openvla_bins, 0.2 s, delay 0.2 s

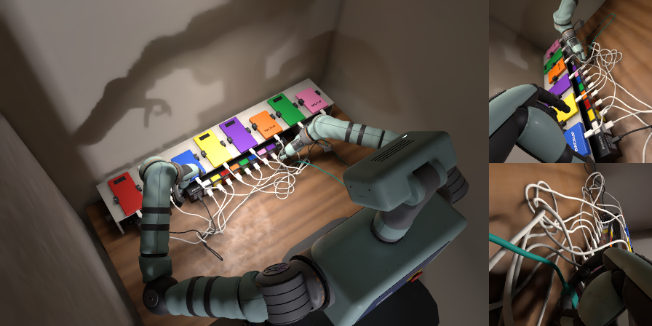R 152 -29 1504, -29 25 92, -81 45 -38, 4, tips 14 27 91, 15 50 92, 6 38 52. L -159 62 1183, -9 49 87, -66 62 -43, 51, tips 13 4 104, 13 -82 105, 5 -37 62. Base. Camera 2074, 2 -54 -84

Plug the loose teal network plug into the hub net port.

126 126 130 128 128 128 0 128 128 128 128 128 128 128 128 128 128 128 128 128 128 128 162 128 128 128 128 128 128 128 128 128 128 128 128
